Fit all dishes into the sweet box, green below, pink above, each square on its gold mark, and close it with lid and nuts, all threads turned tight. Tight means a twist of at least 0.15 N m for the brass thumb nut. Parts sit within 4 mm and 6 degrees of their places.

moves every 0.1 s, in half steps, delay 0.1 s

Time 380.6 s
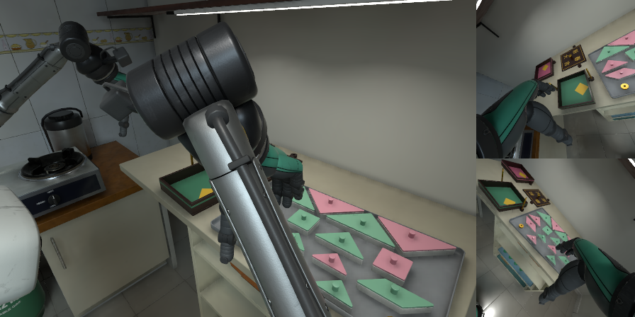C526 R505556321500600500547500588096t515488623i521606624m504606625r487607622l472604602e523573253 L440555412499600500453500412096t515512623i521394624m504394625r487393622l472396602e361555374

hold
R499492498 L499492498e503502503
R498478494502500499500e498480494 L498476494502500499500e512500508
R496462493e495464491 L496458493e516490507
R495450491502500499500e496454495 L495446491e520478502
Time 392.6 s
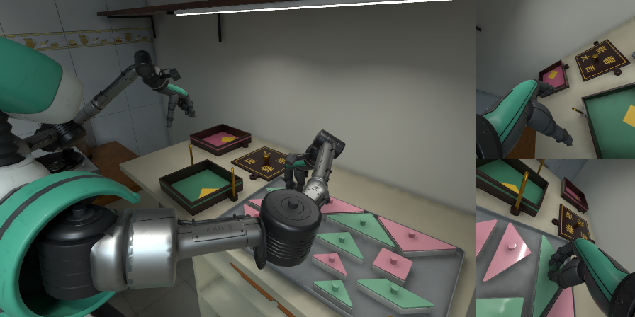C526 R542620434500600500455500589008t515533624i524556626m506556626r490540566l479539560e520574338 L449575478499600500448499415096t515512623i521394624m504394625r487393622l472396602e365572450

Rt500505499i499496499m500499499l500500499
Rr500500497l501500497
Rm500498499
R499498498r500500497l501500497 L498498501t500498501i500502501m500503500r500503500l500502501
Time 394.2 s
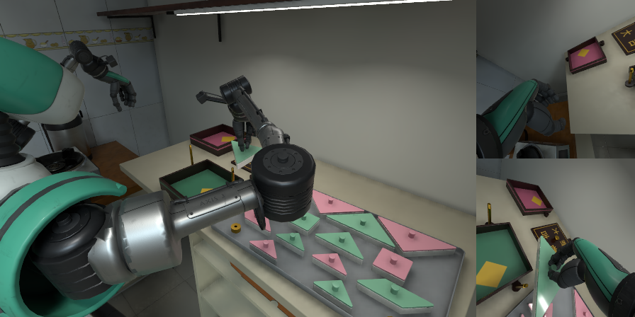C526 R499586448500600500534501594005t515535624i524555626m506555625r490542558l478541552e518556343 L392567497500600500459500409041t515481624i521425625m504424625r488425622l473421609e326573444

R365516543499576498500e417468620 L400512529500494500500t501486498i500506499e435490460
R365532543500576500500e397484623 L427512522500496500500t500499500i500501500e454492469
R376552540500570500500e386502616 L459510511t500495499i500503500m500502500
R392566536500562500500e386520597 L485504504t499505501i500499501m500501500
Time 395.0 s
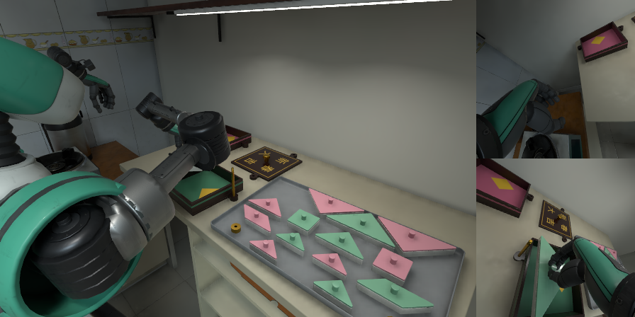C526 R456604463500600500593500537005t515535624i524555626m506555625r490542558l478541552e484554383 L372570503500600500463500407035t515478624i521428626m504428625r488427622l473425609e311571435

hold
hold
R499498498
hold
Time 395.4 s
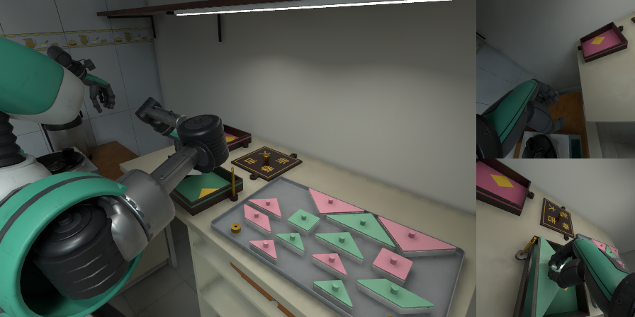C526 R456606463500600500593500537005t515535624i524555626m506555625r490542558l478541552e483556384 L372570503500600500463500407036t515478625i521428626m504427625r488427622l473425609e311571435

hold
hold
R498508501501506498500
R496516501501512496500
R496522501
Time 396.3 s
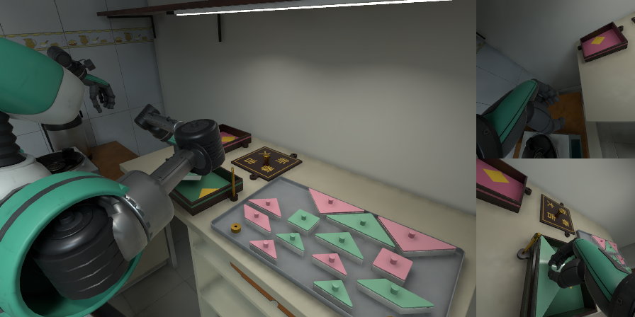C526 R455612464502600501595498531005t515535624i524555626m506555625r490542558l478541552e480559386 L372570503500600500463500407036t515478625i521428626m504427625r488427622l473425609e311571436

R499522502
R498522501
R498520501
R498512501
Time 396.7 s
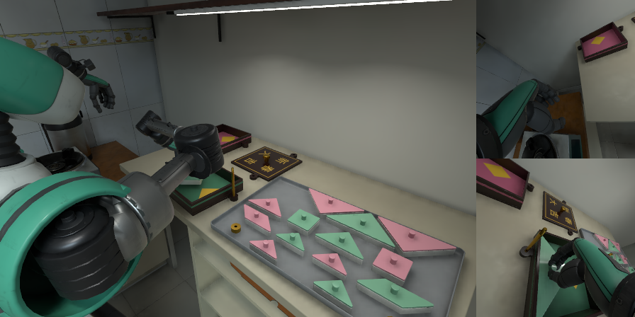C526 R455617464502600501595498531005t515535624i524555626m506555625r490542558l478541552e480562386 L372570503500600500463500407036t515478625i521428626m504427625r488427622l473425609e311571436

hold
hold
hold
hold
R500502500e502512499
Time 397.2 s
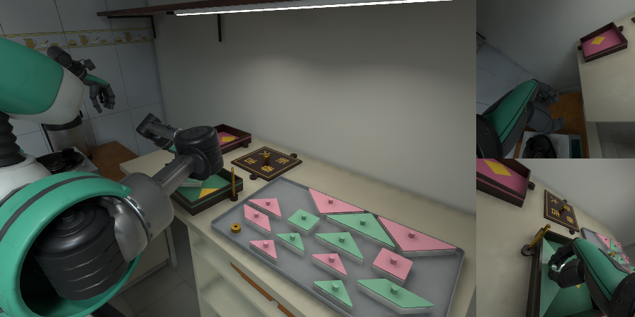C526 R454619464502600501595498532005t515535624i524555626m506555625r490542558l478541552e479563387 L372570503500600500463500407036t515478625i521428626m504427625r488427622l473425609e311571436

R498508501502500499500t501505499i499497499e502518499
Rt500502500i500499500m500499500
Rt500499500i500501500m500501500
Rt500498500i500501500m500501500
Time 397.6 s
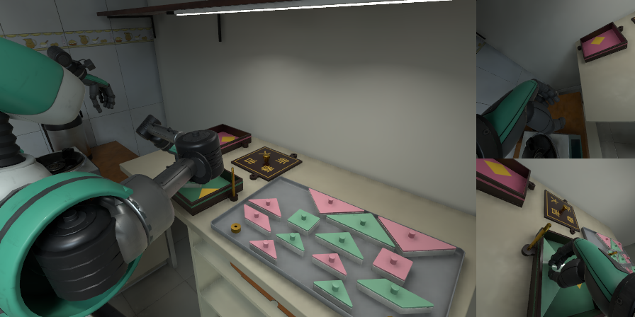C526 R454620464502600502595498531006t515534624i524556626m506556626r490542558l478541552e480565386 L372570503500600500463500407036t515478625i521428626m504427625r488427622l473425609e311571436

R500502500t500497500i500502500m500502500
Rt501497500i500503500m500503500
Rt501494500i500507499m500507499r500500501l500500501
Rt501493501i500506500m500506500r500499504l500500503
Rt500493501r500499504l500500503
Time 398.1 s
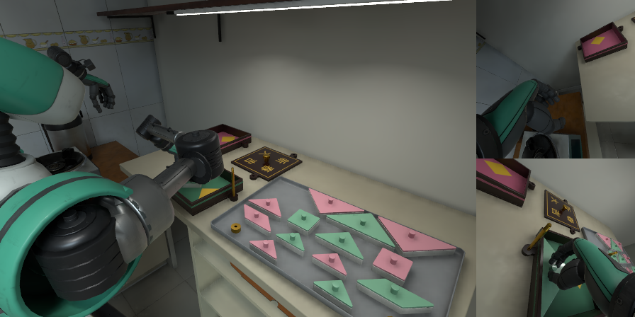C526 R454620464502600502595498532015t515531624i524561625m506561625r490542558l478541553e480565386 L372570503500600500463500407036t515478625i521428626m504427625r488427622l473425609e311571436

Rt500494501r500500504l501498505
R500500500m501500500r500501503l501498503
R499490498t500495501r500500502l501499503
R501474498r500500502
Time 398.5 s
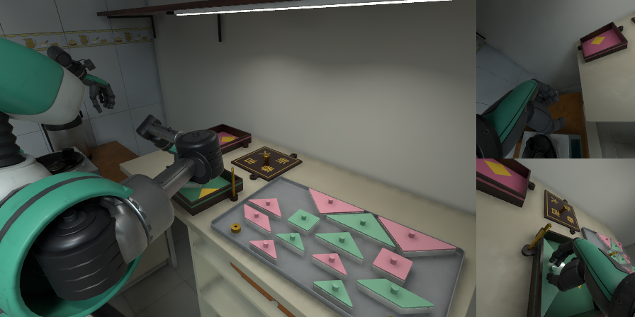C526 R454619464502600501595498532023t515526625i524563626m506563625r490541564l479539558e480565386 L372570503500600500463500407036t515478625i521428626m504427625r488427622l473425609e311571436

R513448494500502500500t500501500
R529426486500506500500i499503500m500503500r500499501l500500501
R559412472500514500500r500499501e543456474
R582410459500518500500e552432463
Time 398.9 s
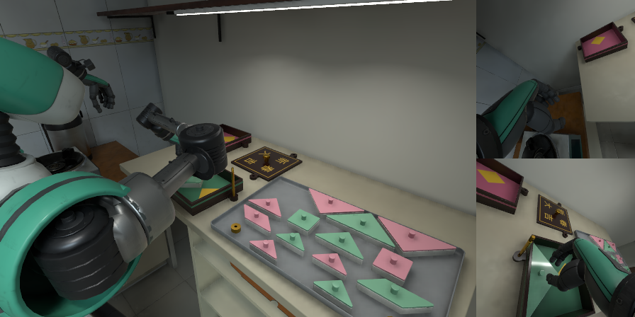C526 R458608462502600501596498529024t515526625i524565626m507565625r490541565l479539559e482561385 L372570503500600500463500407036t515478625i521428626m504427625r488427622l473425609e311571436

R606416446500522500500e562416446
R618428439498526501500e563418433
R624450437498528501500e557430429 Le500500500
R626474437498528501500e554456431
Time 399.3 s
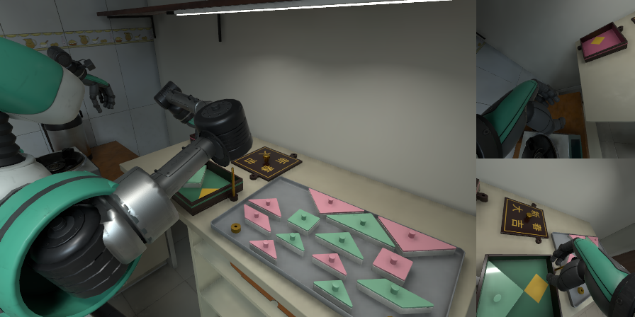C526 R480592451502600502599498512025t515527625i523566626m507566625r490540566l478539560e494546374 L372570503500600500463500407036t515478625i521428626m504427625r488427622l473425609e311571435

R626490437498528501500e556484433
R624498439498528501500e556506437
R624506439498528501500e549508437
R624516437498528501500
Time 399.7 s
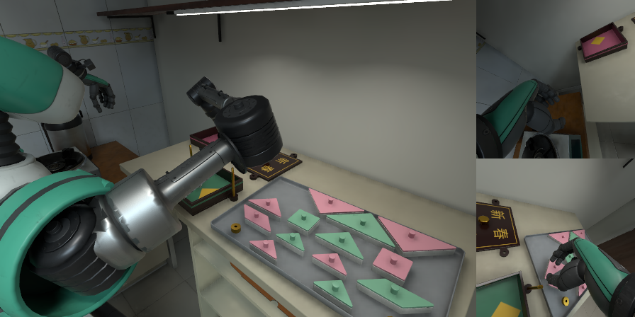C526 R509590435501600501599499490025t515527625i523566626m507566625r490540566l478539560e508541356 L372570503500600500463500407036t515478625i521428626m504427625r488427622l473425609e311571435

R622524438500528500500
R622532438500528500500
R622538438500528500500e529522447
R622538438500528500500e523518454
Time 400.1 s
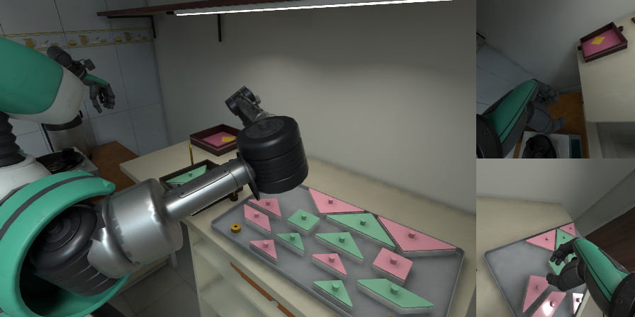C526 R532596423501600500596500472025t515527625i523566626m507566625r490540566l478539560e515545346 L372570503500600500463500407036t515478625i521428626m504427625r488427622l473425609e311571435

R622540438500528500500e519522462
R622542438500526500500e517524471
R622540438499526498500
R620540438499526498500
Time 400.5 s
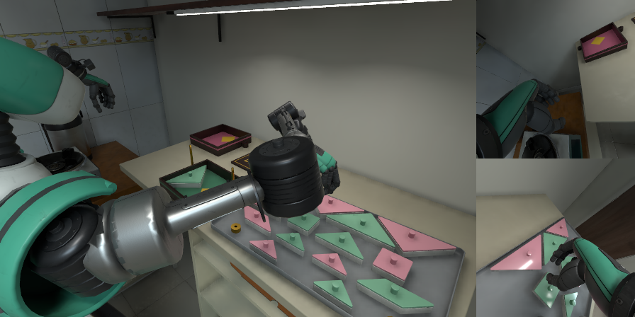C526 R557604410500600500589500454025t515527625i523566626m507566625r490540566l478539560e519550338 L372570503500600500463500407036t515478625i521428626m504427625r488427622l473425609e311571436

R610536445500524500500
R593530454500520500500
R564520468499514498500
R538512481499510498500
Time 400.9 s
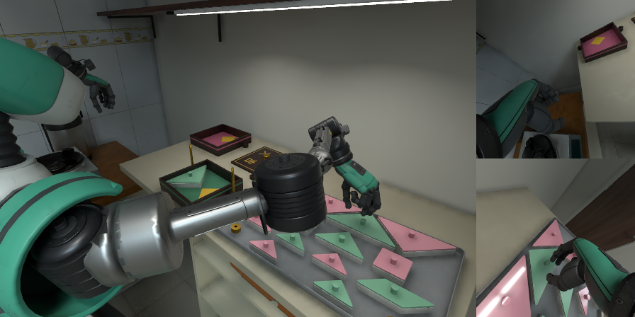C526 R578612398499600500580501440025t515527625i523566626m507566625r490540566l478539560e520555336 L372570503500600500463500407036t515478625i521428626m504427625r488427622l473425609e311571436

R517504493
hold
hold
hold
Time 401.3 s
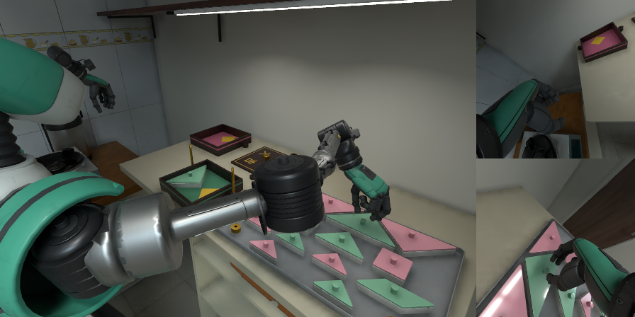C526 R582613397500600500578500438025t515527625i523566626m507566625r490540566l478539560e520557338 L372570503500600500463500407036t515478625i521428626m504427625r488427622l473425609e311571436

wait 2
R498506501
R497514503501500498500
R497524503
R498532501t500504500i500496500m500497500
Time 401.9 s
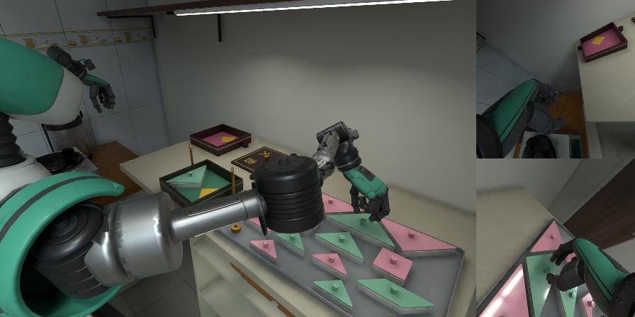C526 R581614397500600500578500438025t515527625i523566626m507566625r490540566l478539560e520558338 L372570503500600500463500407036t515478625i521428626m504427625r488427622l473425609e311571436

R500528500t500506500i500494500m500494500
R500518500t500506500i500494500
R498508501t500505500i500493500m500494500
Rt500505500i500494500m500494500
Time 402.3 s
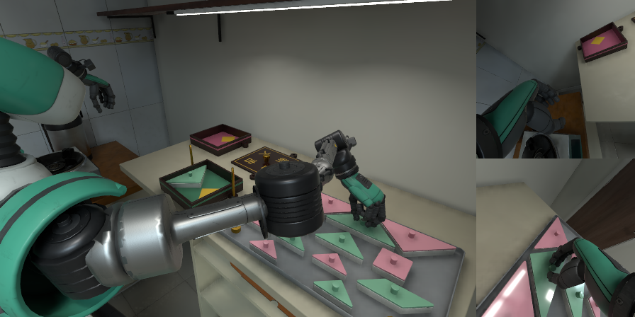C526 R581620397501600500578500438013t516532625i523560626m507561626r490540566l478539560e520560338 L372570503500600500463500407036t515478625i521428626m504427625r488427622l473425609e311571436

Rt499505500i500493500m500494500
Rt499501499i500497499m500499499
Rt500505498i499496498m499498498r500500499l501500499
R500500500t501509497i499496498m499497498r500500497l501500497
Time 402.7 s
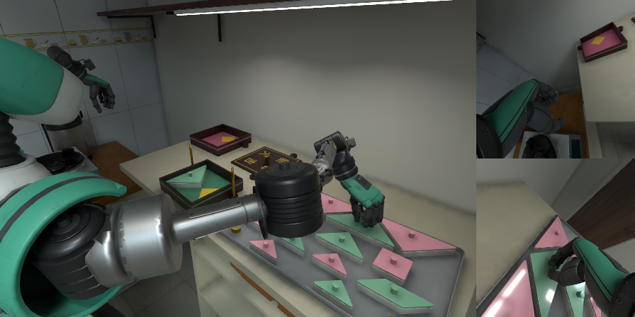C526 R581620397501600500578500438007t515534625i524556627m507557626r490540566l478539560e520560338 L372570503500600500463500407036t515478625i521428626m504427625r488427622l473425609e311571436

hold
Rr500500497l501500497
Rr500500497l500500498
Rl500500498
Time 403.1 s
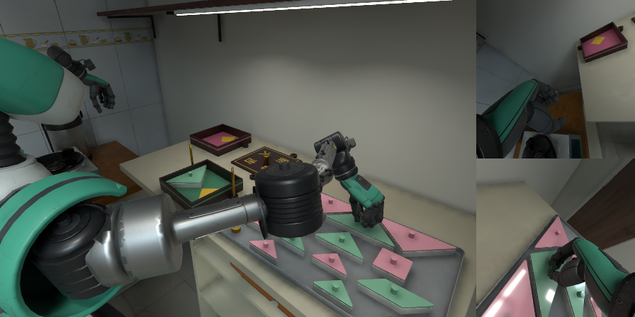C526 R581620397501600500578500438006t515535624i524556626m506557625r490540562l479539556e520560338 L372570503500600500463500407036t515478625i521428626m504427625r488427622l473425609e311571436

Rr500500497l500500498
hold
Rr500501498l501501498
R499496498
hold
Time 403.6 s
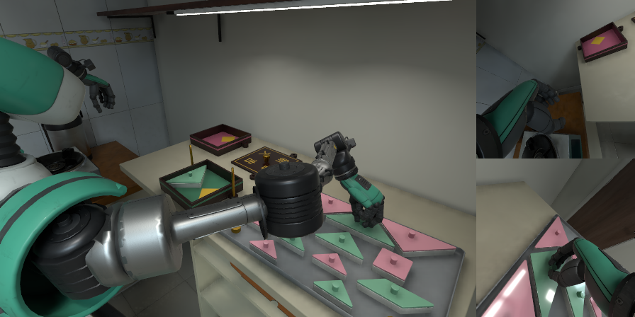C526 R581620397501600500578500438006t515535624i524556626m506557625r490540559l479540553e520560338 L372570503500600500463500407036t515478625i521428626m504427625r488427622l473425609e311571436

Ri499495498r500501499l500501499
R500498500
hold
R500492500
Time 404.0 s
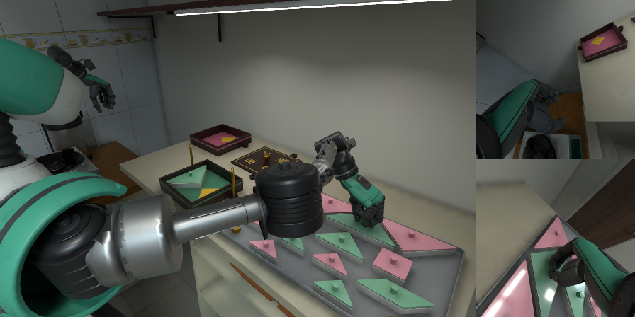C526 R581620397501600500578500438006t515535624i524556626m506557625r490541558l479541552e520560338 L372570503500600500463500407036t515478625i521428626m504427625r488427622l473425609e311571436

R500480500
R494460502500496500500
R485436506500488500500
R469418517500476500500e501460479
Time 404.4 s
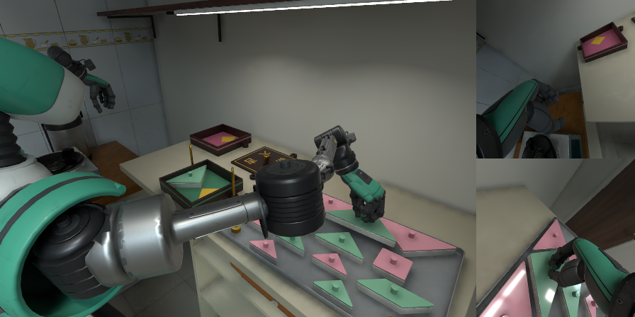C526 R581614398501600500580500439006t515535624i524556626m506557625r490541558l479541552e520559337 L372570503500600500463500407036t515478625i521428626m504427625r488427622l473425609e311571436

R448410531501458502500
R427408543501440502500
R408410552500426500500
R400418558500418500500
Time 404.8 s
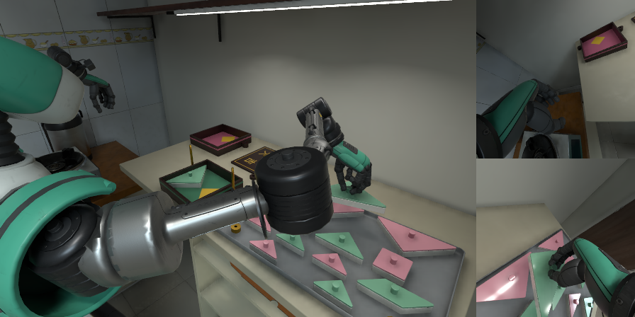C526 R569596405500600501595500470006t515536624i524556625m506557625r490541558l479541552e521551331 L372570503500600500463500407036t515478625i521428626m504427625r488427622l473425609e311571435

R398436561501416502500e498478476
R398458559499416502500
R398480559501416502500
R398494559501416502500
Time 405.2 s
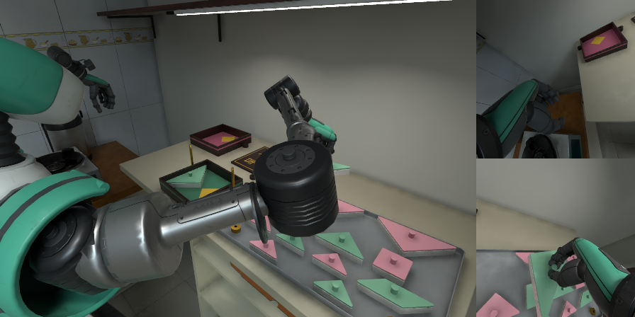C526 R545584420500600500593500537006t515536624i524555625m506557625r490541558l479541552e520547325 L372570503500600500463500407036t515478625i521428626m504427625r488427622l473425609e311571435

R398500559501416502500e500502506
R396500561501414502500e498498515
R396498561501414502500e498504523
R396498561503416503500e496504532
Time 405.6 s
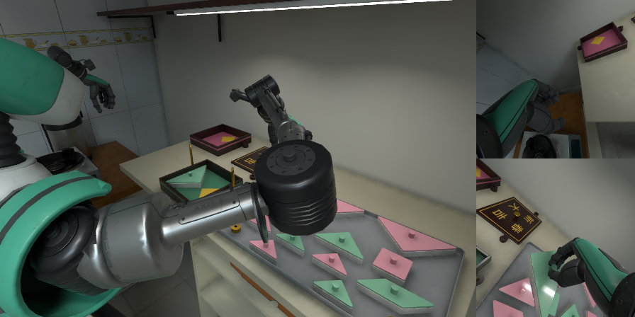C526 R527584431500600499561500580006t515536624i524555625m506557625r490541558l479541552e520547326 L372570503500600500463500407036t515478625i521428626m504427625r488427622l473425609e311571436

R398500559501416504500e494508545
R398498561501416502500e490508556
R396502561501416502500e484514571
R397502563503416503500e477514577
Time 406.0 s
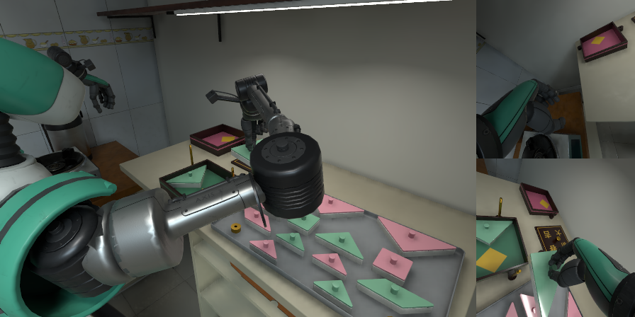C526 R505584444501600499504501600006t515536624i524555625m506557625r490541558l479541552e519548336 L372570503500600500463500407036t515478625i521428626m504427625r488427622l473425609e311571436

R396510561503414503500e468520589
R402522558501420502500
R413540553501430502500
R432554541501444502500
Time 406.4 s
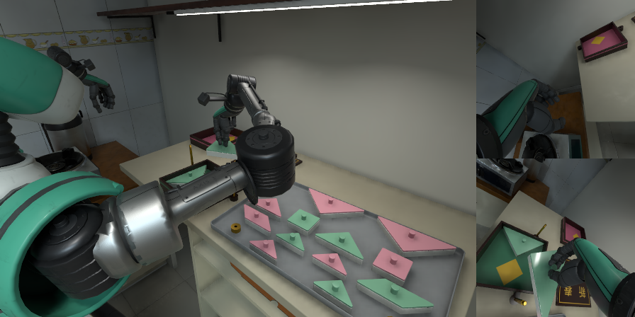C526 R485587457500600499447501585005t515536624i524555625m506557625r490541558l479541552e513552354 L372570503500600500463500407036t515478625i521428626m504427625r488427622l473425609e311571435

R455566527501462502500
R475568513502480501500
R488562503502492501500e499526504
R498548499
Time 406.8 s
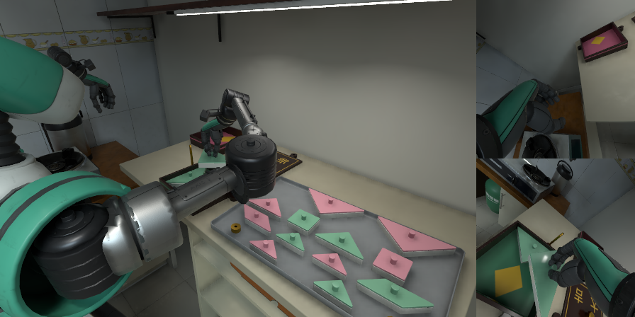C526 R476601462500600500428500570005t515536624i524555625m506557625r490541558l479541552e507561365 L372570503500600500463500407036t515478625i521428626m504427625r488427622l473425609e311571435

R501532498500500500500
R499516498
R500504500
hold
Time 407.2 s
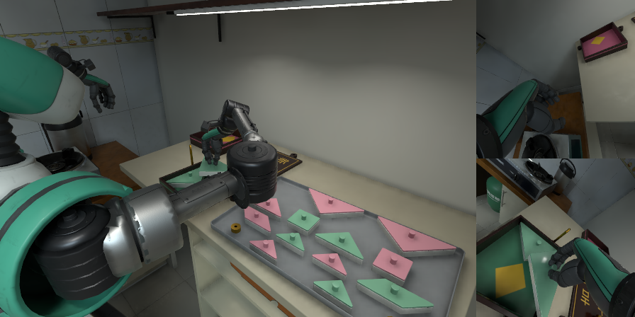C526 R476607462500600500428500569005t515536624i524555625m506557625r490541558l479541552e507563365 L372570503500600500463500407036t515478625i521428626m504427625r488427622l473425609e311571435

hold
hold
hold
R501506498502500499500
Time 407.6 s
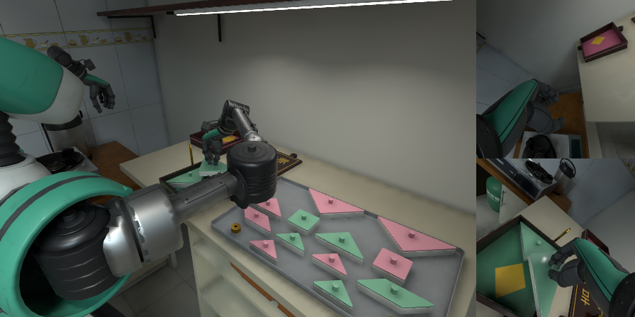C526 R476607462500600500428500569005t515536624i524555625m506557625r490541558l479541552e507564365 L372570503500600500463500407036t515478625i521428626m504427625r488427622l473425609e311571435

R503516497501502498500
R506522498
R506520498
R506520500
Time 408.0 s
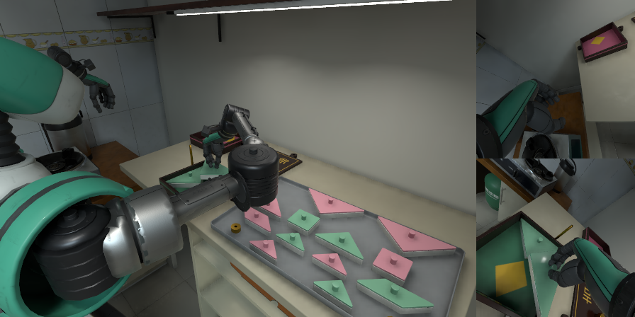C526 R477611462501600500429500570005t515536624i524555625m506557625r490541558l479541552e508565364 L372570503500600500463500407036t515478625i521428626m504427625r488427622l473425609e311571435

R504520501
R501520502
R499520502
R497520503
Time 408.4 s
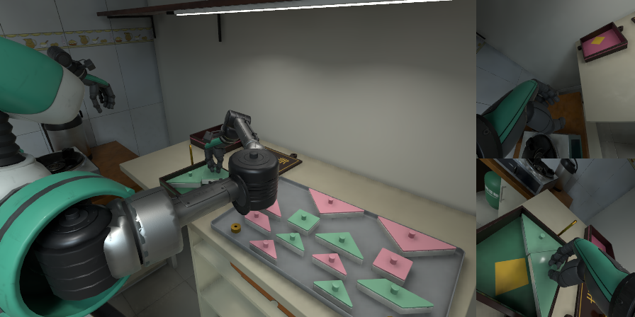C526 R478615462500600500429500570005t515536624i524555625m506557625r490541558l479541552e508567364 L372570503500600500463500407036t515478625i521428626m504427625r488427622l473425609e311571435

R497518503t502508498r500501500
R497510503
R498502501502500499500
R500498500
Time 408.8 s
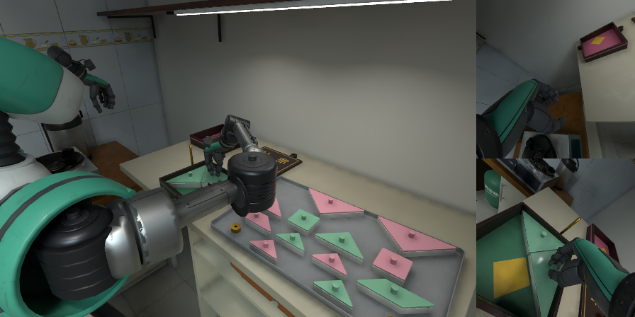C526 R477619463501600500429500570005t515536624i524555625m506557625r490542558l479541552e507569365 L372570503500600500463500407036t515478625i521428626m504427625r488427622l473425609e311571435

hold
hold
hold
R500502500
R500506500t501506498i499497499m500498499
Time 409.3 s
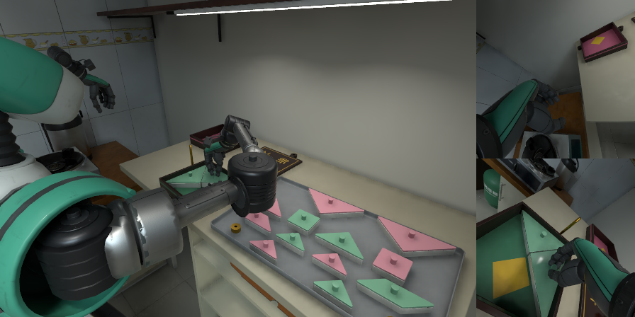C526 R478619463501600501429500570005t515536624i524555625m506557625r490542558l479541552e507569365 L372570503500600500463500407036t515478625i521428626m504427625r488427622l473425609e311571435

R500504500499498498500t500502500i500499500m500499500
Rt500499500i500501500m500501500
R500500500500500500500t500499500i500501500m500501500
Rt500498500i500502500m500502500
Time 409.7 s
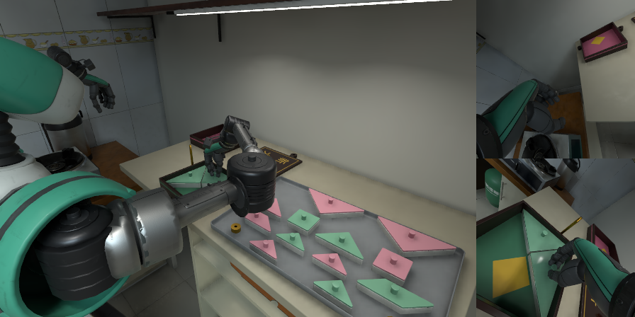C526 R478619463502600501428501569007t515535625i524556626m506558626r490542558l479541552e507569365 L372570503500600500463500407036t515478625i521428626m504427625r488427622l473425609e311571435

Rt500498500i500503500m500503500
Rt500495500i500507500m500505500r500500501l500500501
Rt500495500i500507500r500500503l500499502
Rt500495500i500504500r500499504l501497503
Rr500500504l500499505
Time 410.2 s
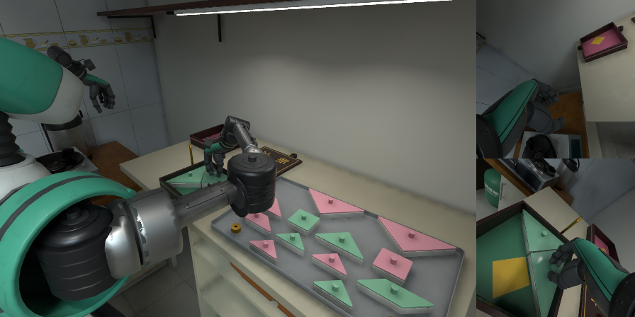C526 R478619463501600501428500570017t515531625i524562625m506562625r490542559l479541553e507570365 L372570503500600500463500407036t515478625i521428626m504427625r488427622l473425609e311571435

R501498498t500498500r499500503l500499504
R501486498l500500503e503486497
R503470497500502500500t500501500r500500502
R512444491500510500500t500502500l500500501
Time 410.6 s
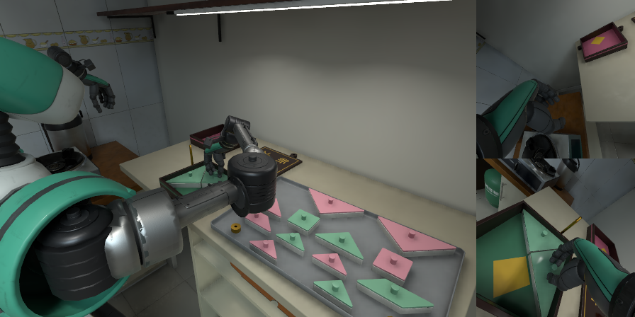C526 R478619463501600501428500570021t515528624i524564625m506563626r490542563l479539558e507569365 L372570503500600500463500407036t515478625i521428626m504427625r488427622l473425609e311571435

R528422480500520500500t500499500i500503500m500503500r500499501
R552408461500538500500r500499501
R573406441500554500500e547442415
R587416423500566500500r500499501e548444394
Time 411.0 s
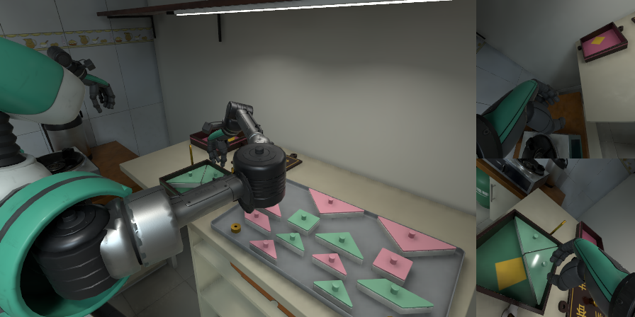C526 R483604459501600501440500580023t515528625i524566625m506565626r490541565l478539559e512561358 L372570503500600500463500407036t515478625i521428626m504427625r488427622l473425609e311571436

R592432413500572500500e540456388
R593460406498574501500e532478388
R592482403498574501500e523490388
R588500397498576501500e516502390
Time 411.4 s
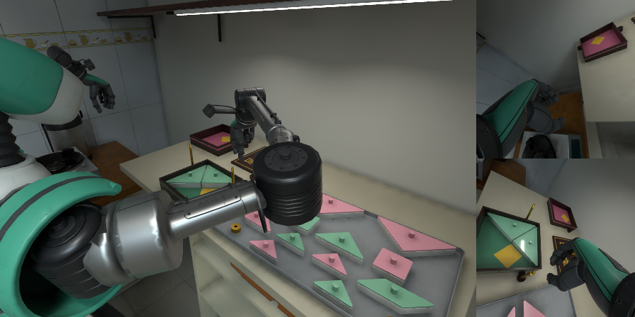C526 R502590441502600501486500599024t515527624i524567625m506566626r490540566l478539559e520552334 L372570503500600500463500407036t515478625i521428626m504427625r488427622l473425609e311571435

R584508390498576501500e508514392
R579520385498576501500e501524398
R578530382498576501500e493528405
R575538378496576501500
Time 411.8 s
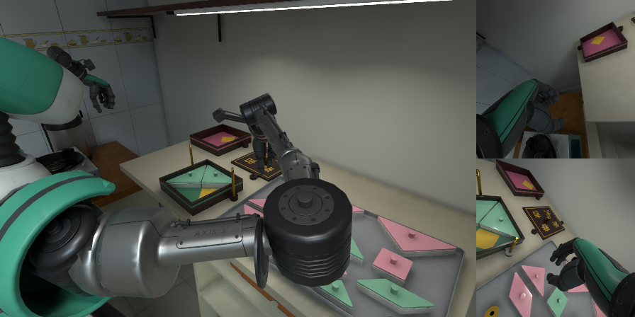C526 R519591418501600501540499592024t515527624i524567625m506566626r490540566l478539559e522555311 L372570503500600500463500407036t515478625i521428626m504427625r488427622l473425609e311571435

R571542373496576501500
R568544368496576499500
R566546362498576499500
R563546357498576501500
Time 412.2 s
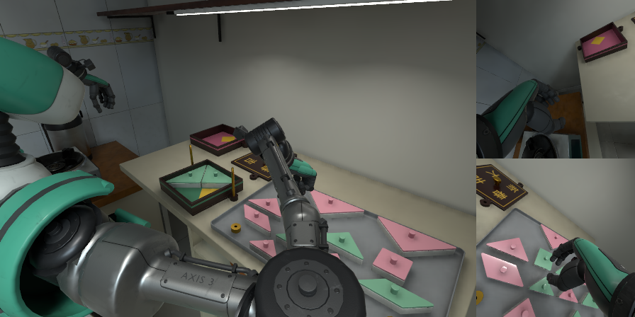C526 R533599391500600501582500557024t515527624i524567625m506566626r490540566l478539559e517563291 L372570503500600500463500407036t515478625i521428626m504427625r488427622l473425609e311571435

R558544356496574501500
R550540364496568501500e453532434
R542534379496560499500e456534446
R530526411496544499500e469520463
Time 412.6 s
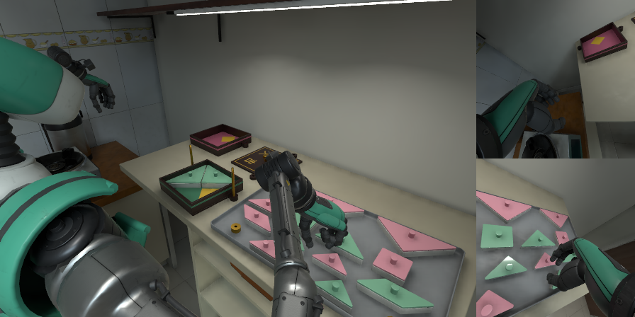C526 R544608362499600501600500508024t515527624i524567625m506566626r490540566l478539559e507571274 L372570503500600500463500407036t515478625i521428626m504427625r488427622l473425609e311571435

R518516443496526499500e479510477
R509510473496512501500
R504502491
hold
